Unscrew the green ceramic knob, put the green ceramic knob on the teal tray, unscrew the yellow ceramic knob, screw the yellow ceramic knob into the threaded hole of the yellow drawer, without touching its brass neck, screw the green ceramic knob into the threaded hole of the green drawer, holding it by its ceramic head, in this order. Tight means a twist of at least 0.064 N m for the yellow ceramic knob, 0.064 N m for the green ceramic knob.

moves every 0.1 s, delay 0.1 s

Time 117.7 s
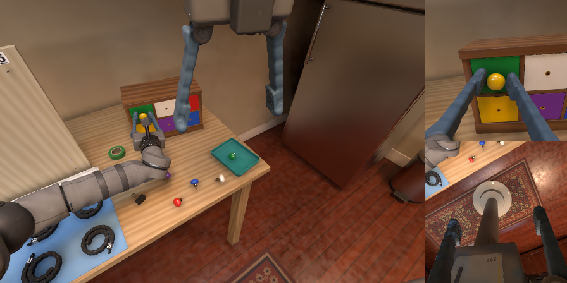C544 R507546307500600500596500527124e587503317 L435619406464500593588533534034e401597289

L501500501476500561500e501472515
L500500501476500562500e503471515
L500500500476500562500e504470515
L500500500476499561500e506470515
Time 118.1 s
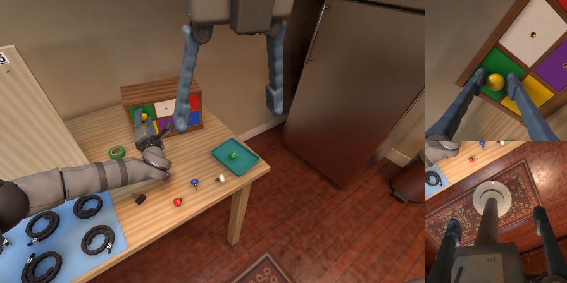C544 R507546307500600500596500527124e587503317 L435619407464499593527596511034e401584296

L500499500476499561500e508470515
L500500500476499561500e510470514
L500500500476500561500e512469514
L500500500477500558500
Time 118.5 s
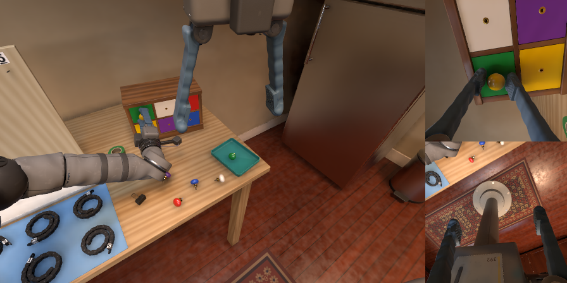C544 R507546307500600500596500527124e587503317 L435619406464499593460591486034e404576300

L500499500484499540500
hold
L500500500
L500500500499500500485
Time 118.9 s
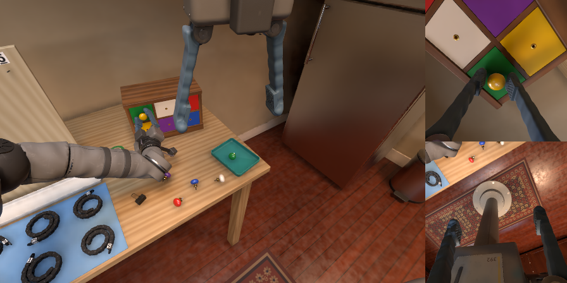C544 R507546307500600500596500527124e587503317 L435619406464499593426561472034e407568303

L500500500500500500500
hold
hold
hold
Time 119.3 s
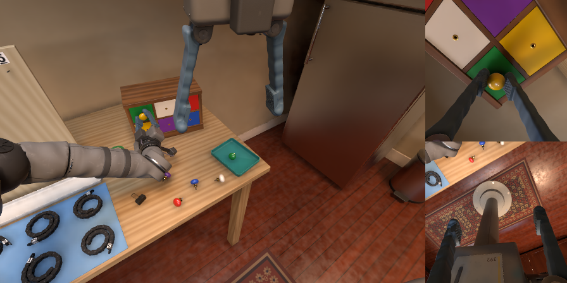C544 R507546307500600500596500527124e587503317 L435619406464499593426561472024e407568303

hold
L500500500500500500493
hold
L500500500500500500504
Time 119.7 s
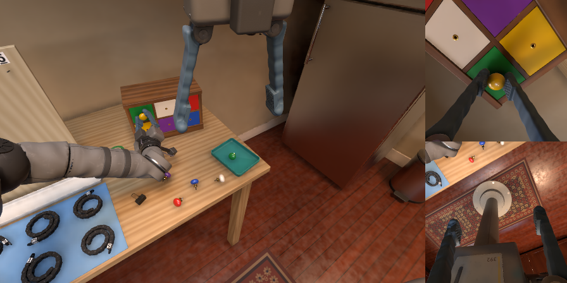C544 R507546307500600500596500526124e587503317 L435619406464499593426561472024e407568303

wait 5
L500500501508500478500
L500500501516500457500
L500500501522500442500
L500500501523500440500
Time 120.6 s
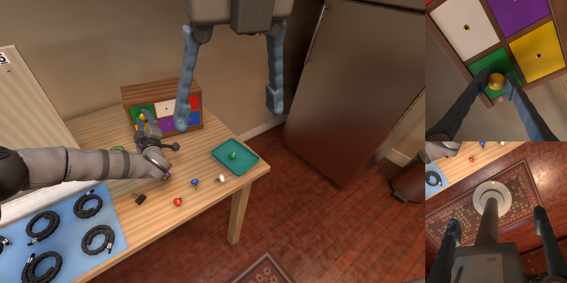C544 R507546307500600500596500527124e587503317 L435619407464500593450584481024e405572302

L500500501524500439500e491528487
L500500501524500439500e494527487
L500500501524500439500e495528487
L500500501524500439500e497529486
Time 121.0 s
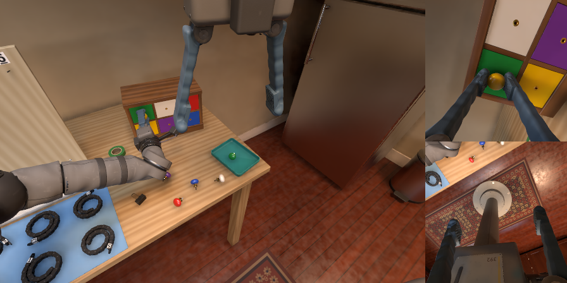C544 R507546307500600500596500526124e587503317 L435619406464500593533594513024e401585296

L500500501524500439500e498529485
L500500501523500439500e500528485
L500500501523500439500e502528485
L500500501523500438500e504527485
